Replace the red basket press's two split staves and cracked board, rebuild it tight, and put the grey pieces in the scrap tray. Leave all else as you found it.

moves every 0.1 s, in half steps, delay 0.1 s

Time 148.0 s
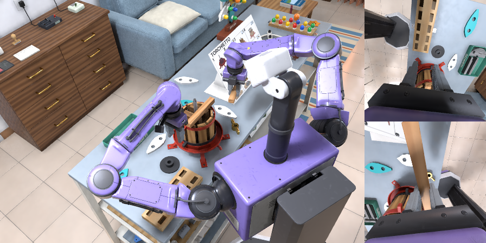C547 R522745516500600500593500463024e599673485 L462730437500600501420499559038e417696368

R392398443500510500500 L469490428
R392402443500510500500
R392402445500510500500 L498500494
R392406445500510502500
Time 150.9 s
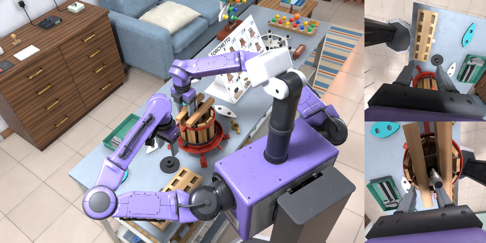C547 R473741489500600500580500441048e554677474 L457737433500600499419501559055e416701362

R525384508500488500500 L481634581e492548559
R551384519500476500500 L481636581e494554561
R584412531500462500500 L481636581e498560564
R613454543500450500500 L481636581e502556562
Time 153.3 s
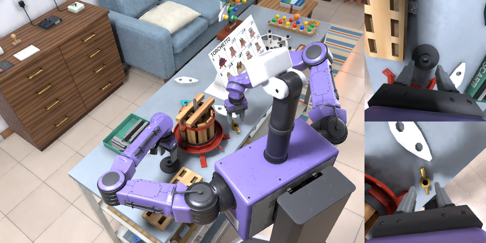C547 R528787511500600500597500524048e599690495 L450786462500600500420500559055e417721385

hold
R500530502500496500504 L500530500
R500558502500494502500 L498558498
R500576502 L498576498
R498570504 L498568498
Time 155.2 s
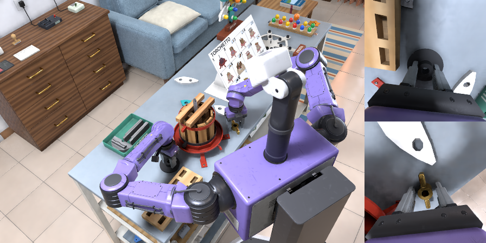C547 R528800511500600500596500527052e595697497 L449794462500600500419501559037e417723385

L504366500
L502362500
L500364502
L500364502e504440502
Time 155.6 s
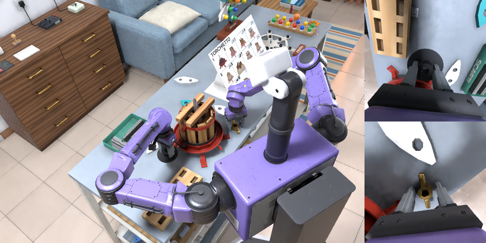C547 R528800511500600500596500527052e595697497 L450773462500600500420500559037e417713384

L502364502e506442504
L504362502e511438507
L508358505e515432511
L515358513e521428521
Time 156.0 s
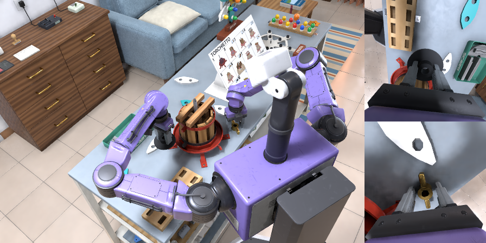C547 R528800511500600500596500527052e595697497 L450750462500600500420501559037e418703385

L530360526e532424536
L547368543e546420555
L570390564e559426576
L594422584e572442595
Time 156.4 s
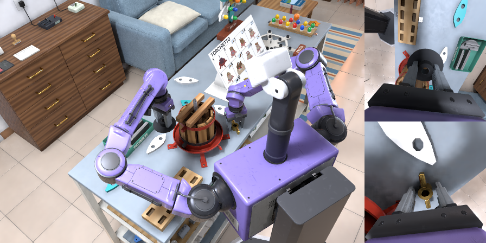C547 R528800511500600500596500527052e595697497 L453730466501600499420501559037e422694390

L609458599e583462607
L615488605e589482610
L607514599e587500601
L594534584e573514581
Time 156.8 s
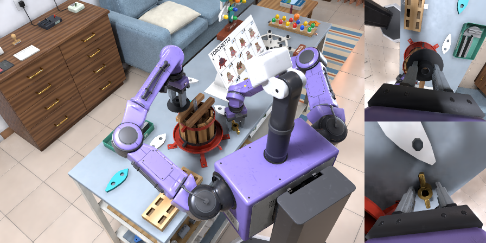C547 R528800511500600500596500527052e595696497 L472721483500600499420501559037e439686412

R500500498 L568538560e554520559
L536526532
hold
L502500502
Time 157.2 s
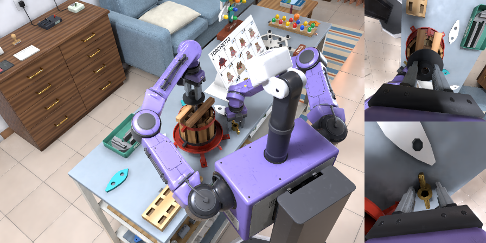C547 R528800511500600500596500527052e595697497 L483726493500600499420500559037e446688419

hold
hold
hold
hold
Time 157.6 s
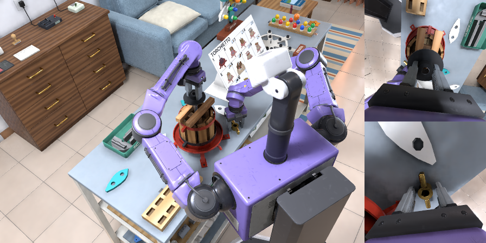C547 R528800511500600500596500527052e595697497 L483727493500600500420500559037e446688420

L498512498
L498526496
L498540498
L500542498
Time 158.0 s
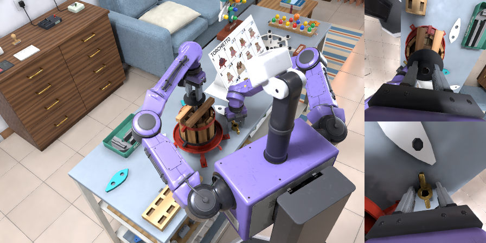C547 R528800511500600500596500527052e595697497 L483729493500600500420500559037e446689420

L500542500
L502540498
L500536498e490522503
L500532498e490524503
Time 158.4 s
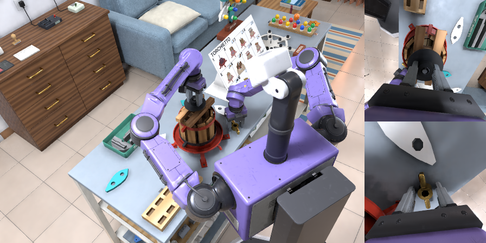C547 R528800511500600500596500527052e595697497 L483737493500600500420500559037e443693420

L500520500
hold
hold
hold
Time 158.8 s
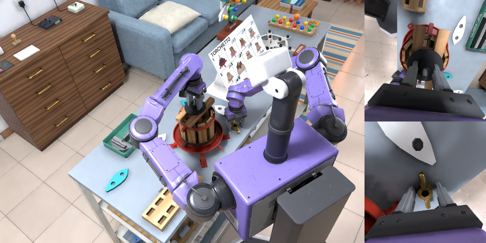C547 R528800511500600500596500527052e595697497 L483741493500600500420500559037e443696420

hold
R500500500500500500460 L500500498500500500514
R500500500500500500460
R500500500500500500460
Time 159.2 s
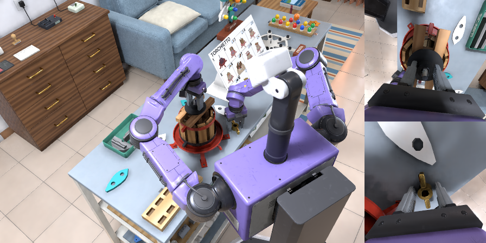C547 R528800511500600500596500527034e595697497 L483741493500600500420500559051e443695420

R500498500500500500490
R500494500500498500490 L500496500
R500464500500484500490 L498474500
R500426500500468500500 L496446498
R500392498500448500500 L478416493
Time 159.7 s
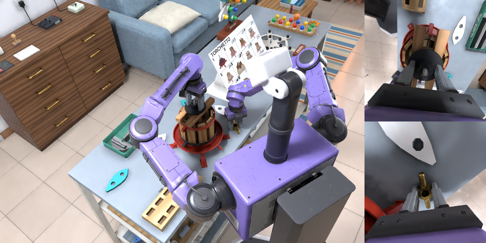C547 R528797511500600499595500531034e597694496 L483739493500600499420501559051e443693420

R500374498500436500500 L455400487e501456480
R500368496500428500500 L422402479e484462465
R496364498500424500500 L396414473e471472458
R492364497500420498500 L374432468e463480450
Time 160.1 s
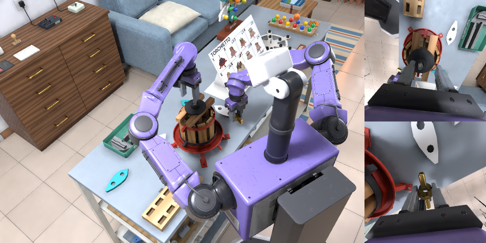C547 R528777511499600500578501563034e602685492 L475723491500600500420500559051e441687415

R488362495500416498500 L361444465e461488450
R479362489500412498500 L355454463e463494454
R467360486500408500500 L351460464e465498456
R451362479500404500500 L347464464e471500462
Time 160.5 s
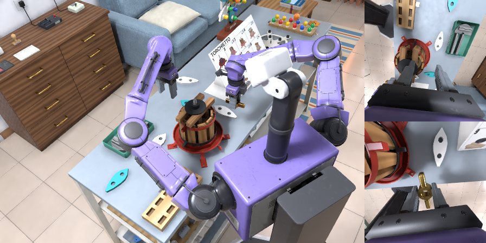C547 R526754510500600500539500592034e603676487 L451713485501600500420501559051e435685406

R434366472500400500500 L355468463e480494467
R415378463500398500500 L396478473
R399388458500396500500 L445488486
R385406451500396500500
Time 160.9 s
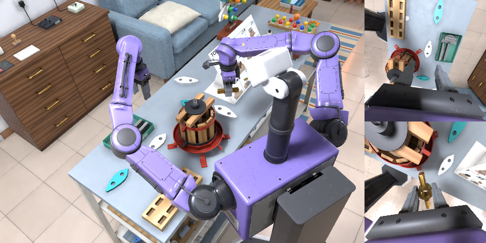C547 R514732506500600500482500598034e593669483 L430708480501600500420501560051e432684402

R376422448500396500500 L498500500
R372450448500390500500
R378478450500386500500
R403522460500392502500
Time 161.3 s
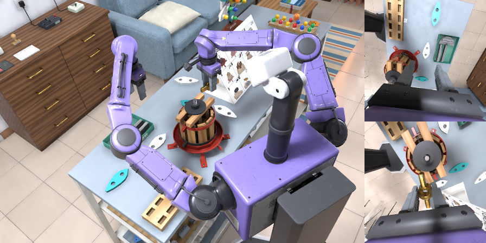C547 R494720497501600500428501569034e572669477 L429708480500600500420500559051e432684402

R436554474500406502500
R471554488500438502500
hold
hold
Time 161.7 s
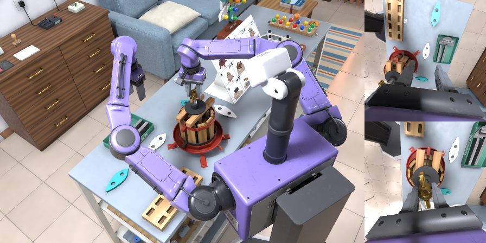C547 R483727493501600500403501526034e565673478 L428708480500600500420500559051e432684402

R500500500
hold
hold
hold
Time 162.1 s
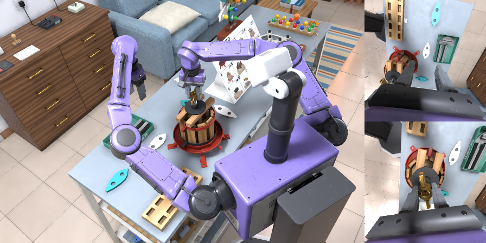C547 R483728493500600500403500524034e565673478 L429708480500600500420500559051e432684402

hold
hold
hold
hold
R502500500
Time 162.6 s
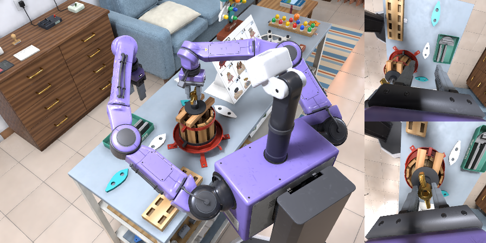C547 R483728493500600500403500524034e565673478 L429708480500600500420500559051e432684402

R504504500
R504512500
R502520498
hold
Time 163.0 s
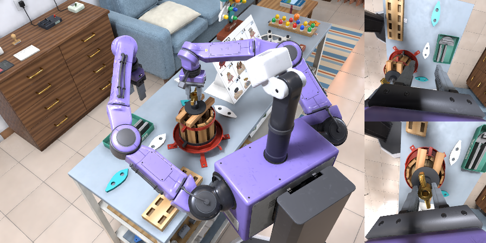C547 R483730493500600500403500524034e566674479 L429708480500600500420500559051e432684402

R500508498500508500500e500498498
R502502500500546500500e500494494
R502500500500592500500
R502500500500628500500
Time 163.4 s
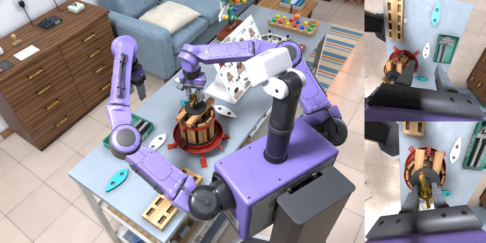C547 R483731493500600500410500544034e566673478 L428708480500600500420500559051e432685402

R502500500500642500500
R502500500500644500500
R502500500500644500500e499490492
R502500500500646500500
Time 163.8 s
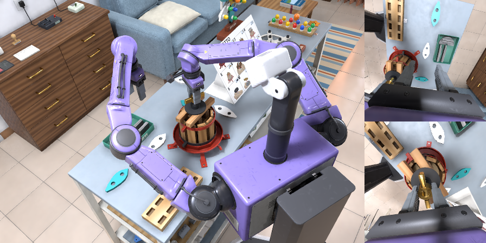C547 R483731493500600500472500596034e565673478 L428708480500600500420500559051e432684402

R502500500500646500500
R502500500500646500500
R502500500500646500500e499488488
R502500498500646500500
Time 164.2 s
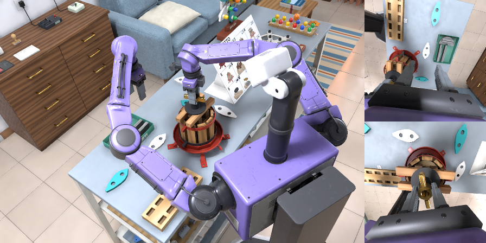C547 R483731493500600500554500584034e565671476 L428708480500600500420500559051e432684402

R502500498500644500500
R502500498500644500500
R502500498500644500500e497484482
R502500498500646500500
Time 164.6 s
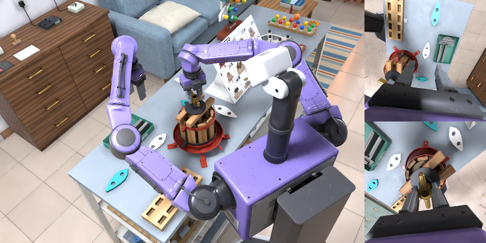C547 R483731493500600499599500515034e565669474 L429708480500600500420500559051e432684402

R502500498500638500500
R502500498500598500500
R500500498500552500500
hold
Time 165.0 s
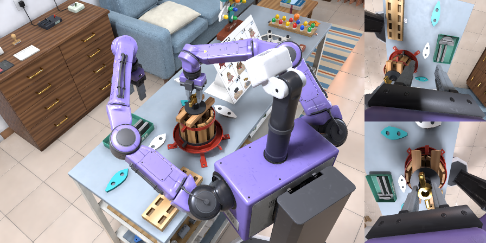C547 R483732493500600500590500456034e564667472 L429708480500600500420500559051e432684402

hold
hold
hold
R500500498500500500540
R500500498500500500540
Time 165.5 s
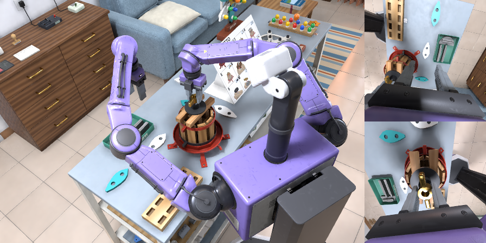C547 R483732493500600500588500452042e564667472 L429708480500600500420500559051e432684402

R500500498502500500540
R500500500502500500522
hold
hold
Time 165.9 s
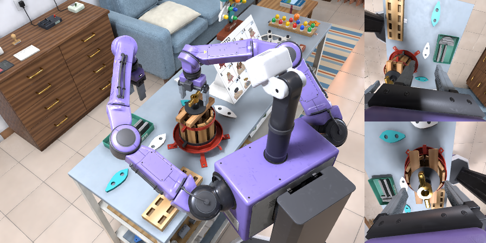C547 R483732493500600500588500452094e564667471 L429708480500600500420500559051e432684402

R519498513500496500500
R550494533500488500500
R581492541500482500500
R600494532498478500500
R600498503498476500500
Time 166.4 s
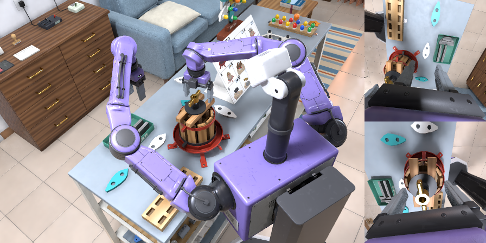C547 R491731497500600500591501458094e574665474 L428708480500600500420500559051e432684402

R588500470500476500500
R564500442500476498500e569474485
R537500421500476498500
R503500418500476498500
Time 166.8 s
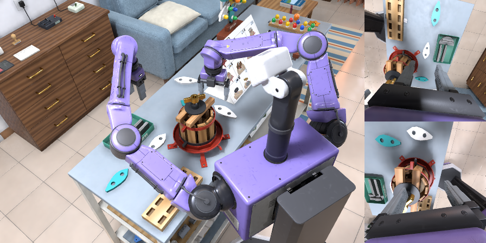C547 R504731494499600500595501470094e585662475 L429708480500600499420501559051e432684402

R469502422500476498500
R438502444500476500500
R416502473498476500500
R408502508498476500500
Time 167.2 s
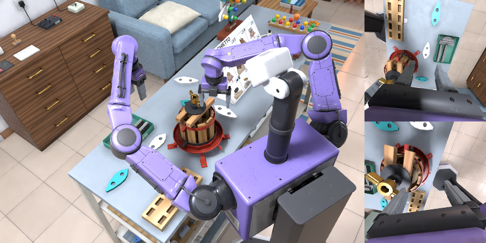C547 R500731481500600501599500485094e580661472 L429708480500600500420500559051e432684402

R413502542498476500500
R433504573500476500500
R460504595500476502500
R497504604500476502500
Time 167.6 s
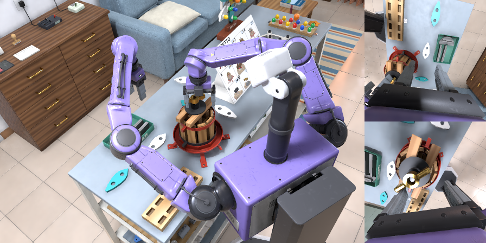C547 R487731486500600499600500497094e569665473 L429708480500600500420500559051e432684402

R531502600500478502500
R561502582502478502500
R584500553502478500500
R591500518502476500500e585478510
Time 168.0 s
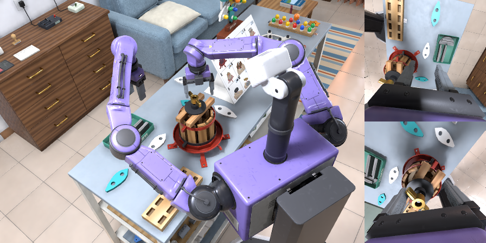C547 R491732504500600499599500513094e573669478 L428708480500600500420500559051e432684402

R589500484500476500500e588472500
R569500451500476500500e576474493
R543500427500476500500e553478488
R507502417500478498500
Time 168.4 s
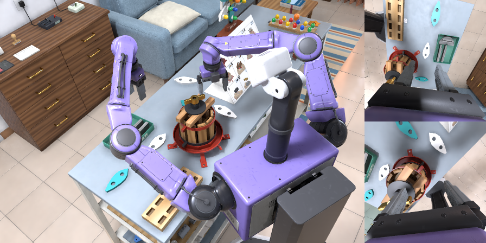C547 R505732501499600500596501527094e586665478 L429708480500600500420500559051e432684402

R471502420500476498500
R440502436500476498500
R415502459498476500500
R405502494498476500500
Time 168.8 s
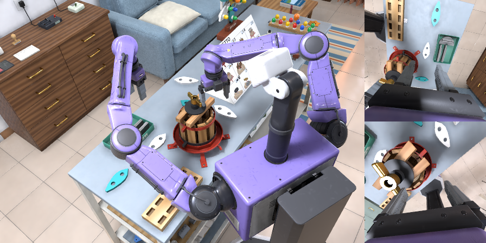C547 R500732489500600501592500540094e580664476 L429708480500600500420500559051e432684402

R404502528498476500500
R420502561500476500500
R444502588500476502500
R479502602502478502500
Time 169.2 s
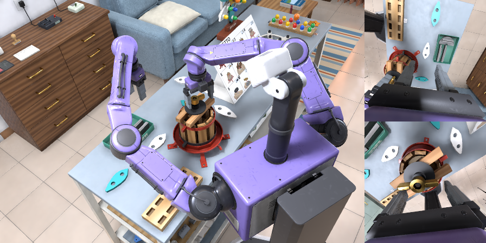C547 R486733492501600499586500551094e568669476 L429708480500600500420500559051e432684402

R515502603502478502500
R546502587502478502500
R572502563502478502500
R584502529500476502500
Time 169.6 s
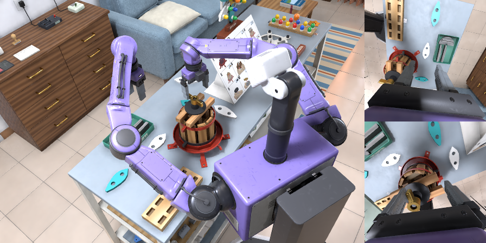C547 R486733508500600499578500562094e564675479 L428708480500600500420500559051e432684402

R586500492500476500500e589468510
R571500459500476500500e580466499
R550500431500476498500
R515500417500476498500
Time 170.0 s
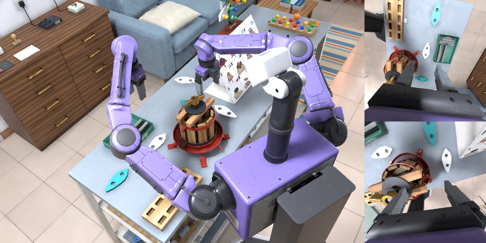C547 R500733508499600500568501574094e581669481 L429708480500600499420500559051e432684402

R480500413500476498500
R445500425500476500500
R418502447498476500500
R402502478498476500500
